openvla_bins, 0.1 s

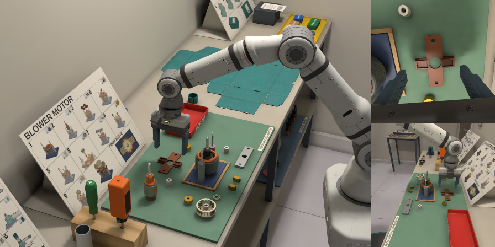R -47 75 1680, -2 86 52, -92 -22 32, 82. Camera 1067, 0 -83 -55

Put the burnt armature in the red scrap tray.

136 114 115 115 125 133 108
